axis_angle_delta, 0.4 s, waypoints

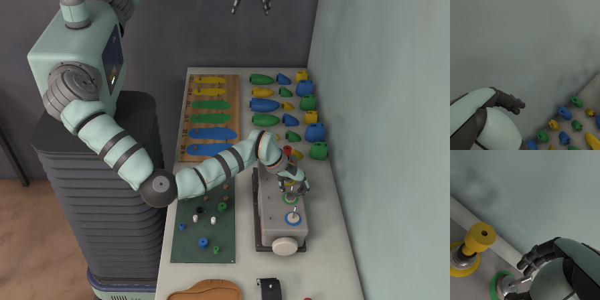R 595 -255 992, 0 -1 -100, 98 -17 0, 33, tips 13 17 104, 20 62 105, 6 62 105. L 471 143 1347, 0 0 -100, -100 0 0, 81, tips 13 10 103, 18 -89 104, 3 -90 105. Base. Camera 411 -997 1873, -1 72 -70, 100 1 0

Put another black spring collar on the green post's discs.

right position: -3.0 3.0 5.0; rotation: -0.90 0.40 -0.16 0.2; gripper: 3.4; thumb: 0.0 0.0 0.0; index: -0.1 0.0 0.0; middle: 0.0 0.0 0.0
left position: 0.0 0.1 0.0; rotation: -0.47 -0.88 0.00 0.1
base: 0.0 0.0 0.0
